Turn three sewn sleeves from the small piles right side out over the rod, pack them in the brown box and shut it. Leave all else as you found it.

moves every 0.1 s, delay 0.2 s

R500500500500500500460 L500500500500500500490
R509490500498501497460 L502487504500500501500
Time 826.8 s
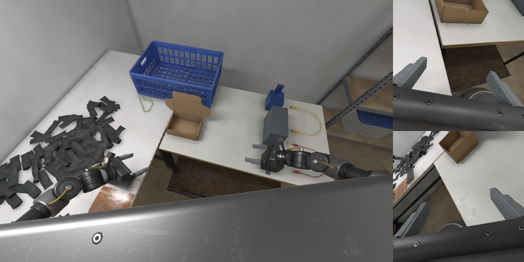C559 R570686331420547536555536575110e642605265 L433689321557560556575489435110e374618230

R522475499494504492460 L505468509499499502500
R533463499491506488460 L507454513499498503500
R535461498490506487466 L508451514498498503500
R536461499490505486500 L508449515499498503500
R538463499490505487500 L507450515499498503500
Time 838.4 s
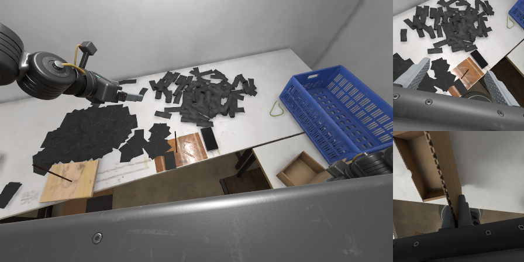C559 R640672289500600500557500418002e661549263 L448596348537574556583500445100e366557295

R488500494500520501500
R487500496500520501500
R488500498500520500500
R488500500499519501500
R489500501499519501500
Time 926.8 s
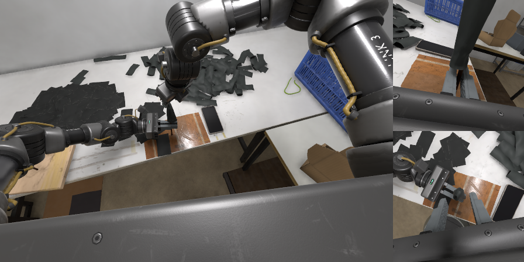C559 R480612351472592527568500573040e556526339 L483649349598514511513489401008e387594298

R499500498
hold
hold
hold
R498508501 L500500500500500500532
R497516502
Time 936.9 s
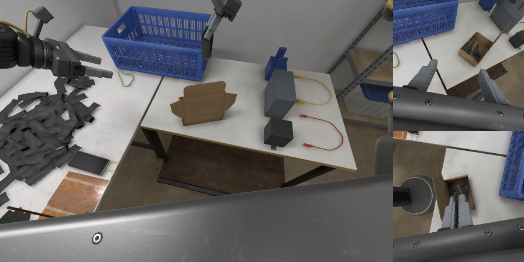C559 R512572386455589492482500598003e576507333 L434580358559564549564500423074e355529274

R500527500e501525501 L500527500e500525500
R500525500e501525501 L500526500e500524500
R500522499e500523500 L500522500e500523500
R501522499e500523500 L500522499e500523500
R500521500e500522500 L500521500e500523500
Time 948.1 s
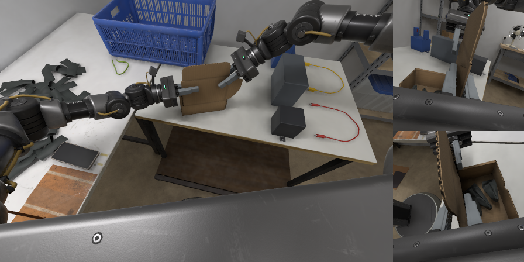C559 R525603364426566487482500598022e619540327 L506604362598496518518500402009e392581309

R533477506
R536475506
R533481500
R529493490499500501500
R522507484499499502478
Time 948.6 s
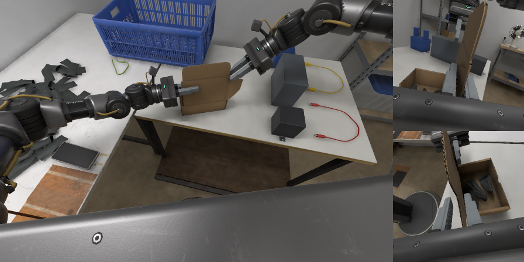C559 R536595366426566487483500598022e625536322 L506604362598496518518500402009e392581309

R514518486
R505523495500500501500
R498523505
R493516515
R491508521
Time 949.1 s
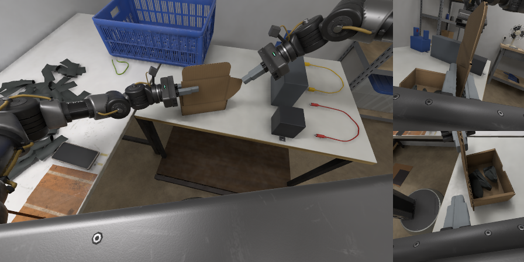C559 R545599361425565487482500598000e632539316 L506604362598497518518500402009e392581310

R490503523
R487501522500500500500
R483501519
R479501516
R477501509
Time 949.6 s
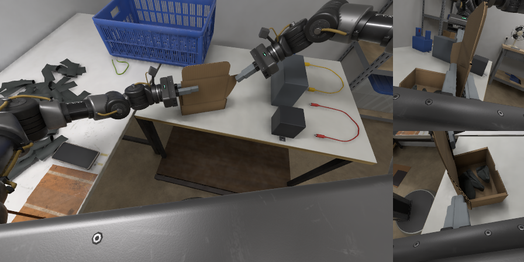C559 R541603371425564486482500598000e624541323 L505604363598497520520500402009e392581309

R477500502
R481501502 L501500501496503499500
R488504508 L500500507488502498500
R493507513 L500502512482502497500
R496509515 L499503514480501496500
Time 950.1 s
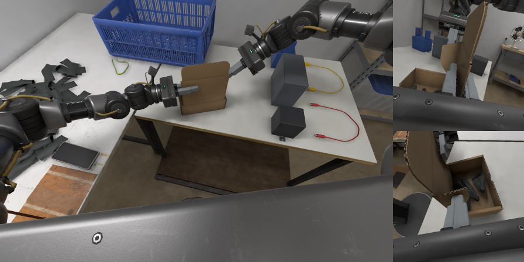C559 R531604375425564486482500598000e616542329 L505604363598496519519498402009e392581309

R496510514 L499504515480500496500
R496511513 L499505515479500496500
R497513512 L499507515479500496500
R497514511 L499508514480499496500
R497515510 L498509514480499496500
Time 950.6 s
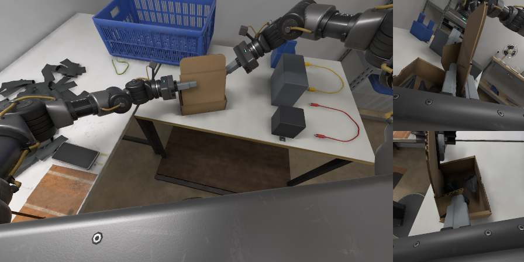C559 R529608382425564486482500598000e609544333 L504606370598497518516465408009e395584310

R497516509 L498509514480499496500
R497516508 L498511513480499496500
R498516507 L498511513480499495500
R506512505 L499511510482499496500
R520504504 L500507507488499497500
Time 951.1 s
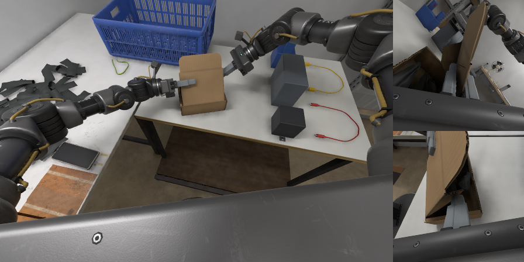C559 R528615388425564486482500598000e602548336 L503610376598498519513434426009e400588310

R526490503500500500540 L500505504492499498500
R519476503500500498540 L500505503492499499500
R508465503501500496540 L499506503491500498500
R500458504501500495540 L498507504490500497500
R494460503501500495540 L498506503492500498500
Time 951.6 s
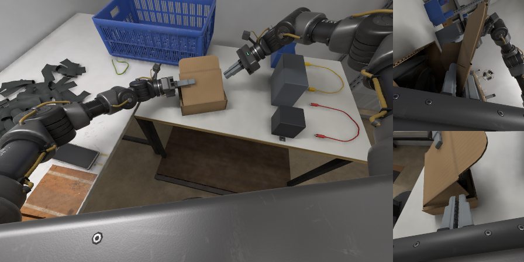C559 R535614390425565486482500598012e603546335 L502614380598498520511419442009e403591310

R486469501500500496534
R475481498500500497500 L500501501
R464493495
R458500493
R456504491
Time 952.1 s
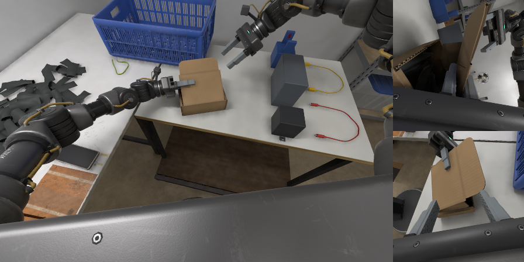C559 R531597391430570487482500598075e600533335 L502616381598498520509414451009e405592310

R465503493
R482501496
hold
hold
hold
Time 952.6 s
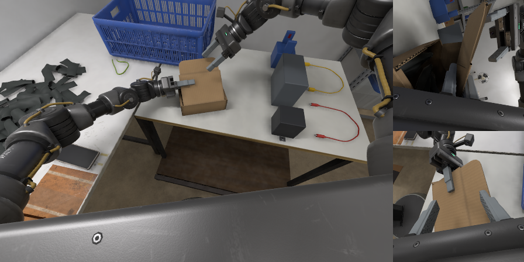C559 R513598388431571487482500598075e593535338 L502616381598498520509413451009e405592310

R499512502
R499525504
R500531503
R500530500
R501528495
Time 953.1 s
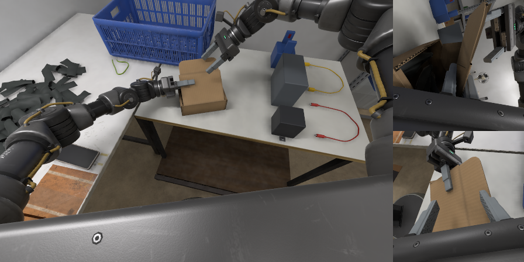C559 R513602389430571487482500598075e592538339 L502616381598498520509414451009e405592311

R502526489
R503522485
R503518484
R503513484 L500498502501498499500
R502510487 L499499503500498499500
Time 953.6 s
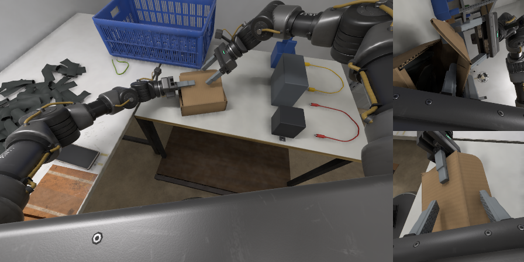C559 R513614386430570489483499598075e594545338 L502617381598499519509413452009e405592311

R501508492 L499500504498498498500
R501507497 L499502504496498498500
R500507499 L499504504494499498500
R500507501 L498505505493499497500
R499507503 L498505505492498497500
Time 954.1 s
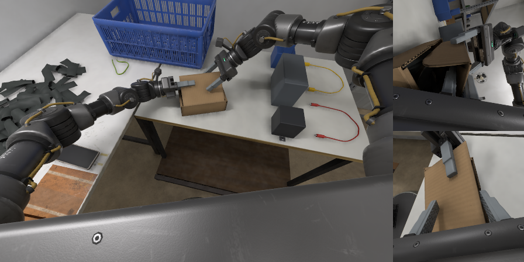C559 R514618382430570489483499598075e597547337 L502618381598499520508411455009e406592311

R499506504 L499506504492498498500
hold
R500502501
hold
hold
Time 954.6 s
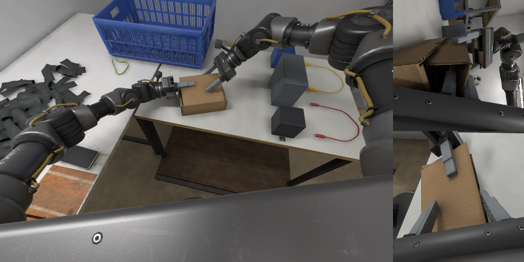C559 R514621384430570487482501598076e594549338 L502620382598500520507406466009e408594310

hold
R500503499 L499500501499499499514
R500504499 L500499500499499499509
L500498500
R500505499 L499499499
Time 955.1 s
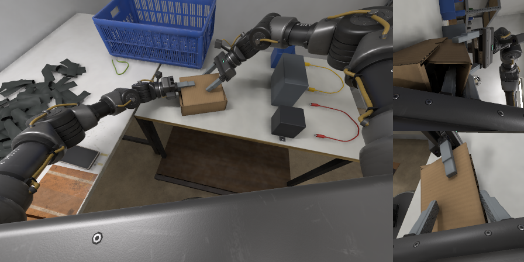C559 R514621384430570487482501598076e594549339 L502620383598500521507406467017e408594310

L491499498
L482499497500499499500
L477499496500498499500
L476500496500498499500
L476499496
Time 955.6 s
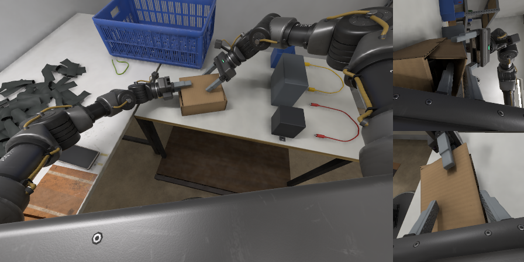C559 R513621384430570487482501598076e594549339 L497620382597499522506406467018e404594309

L475499495500499499500
L472500495
R500504501 L470500494501499499540
R499504507 L473497492502498502540
R498504513 L477492489504497505540
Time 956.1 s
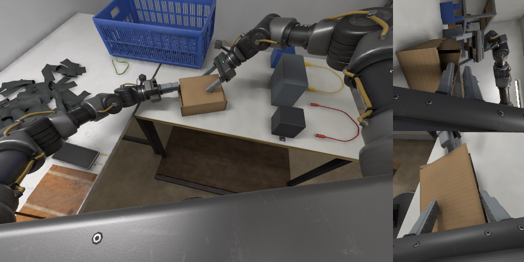C559 R514621384430570487482501598075e594549339 L484619379597498525506406467018e394594304

R497504516 L483486487507497510540e468476489
R497505515 L487483484510497513528e467470489
R498506512 L490479483511496514500e469468489
R499508510 L491479482511496515500
R499509507 L491478482511496515500
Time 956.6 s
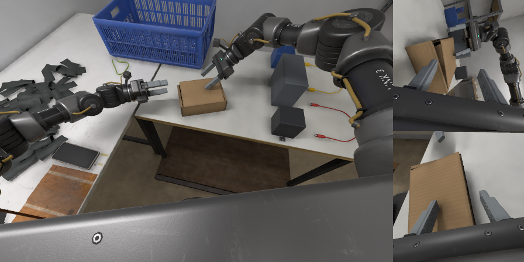C559 R513623390430570487482501598075e587551340 L474614373595509531522412457074e380586297

R499509504 L490479482511496515500
R499506502 L490479483511496515500
L490479483511496515500
L490478483510496515500
L490479484510496514500
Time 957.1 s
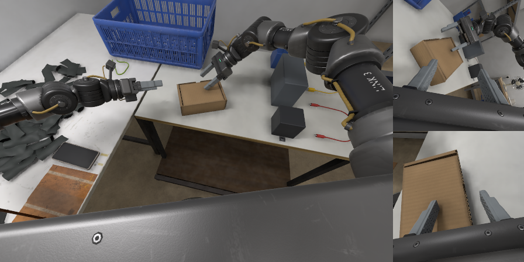C559 R512626393430570487482501598075e583553341 L469603364587526542547432444074e366571291

L494487490506498509500
L498496496502499503500
L500500501
hold
hold
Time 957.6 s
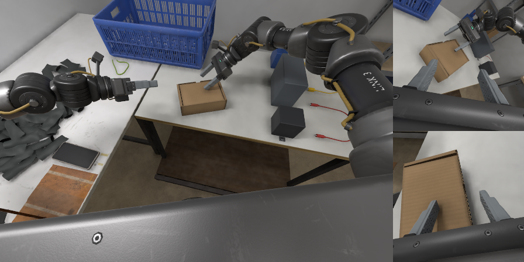C559 R512626393430570487482501598075e583553341 L466596358580534549560447440074e361563286

L500500500
R501500500
R505488501
R510475500
R515466497501503499500
R519468492500506498500
R526472486500511497500
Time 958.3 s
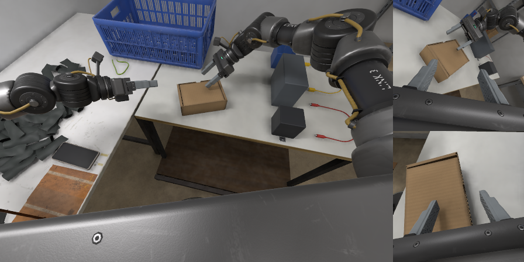C559 R514622392430571487482500598075e586550340 L466596358580534549559447440074e361563286

R531476481499515496500
R534477479499518495500
R535476478499518494500
R534476477499517494500
R533477477499517495500
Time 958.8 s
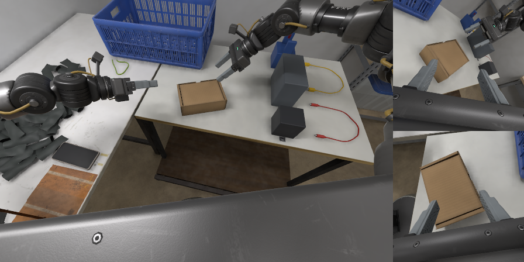C559 R527608385434575502504501600075e609540332 L466596358580534549559447440074e360563286

R534478478499518495500
R533479480499517495500
R521486487499510496500
hold
hold
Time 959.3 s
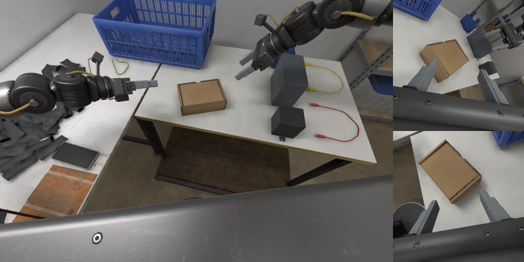C559 R545596374445581521535500593075e629533317 L466596358580534549559447440074e360563286

R499501501
R500500499500500500500
hold
hold
hold
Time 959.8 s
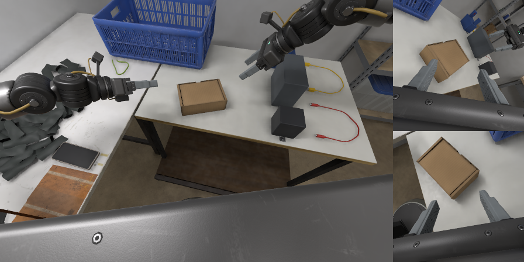C559 R547595372447582522538500592075e630532316 L466596358580534549560447440074e361563286

hold
hold
hold
hold
hold
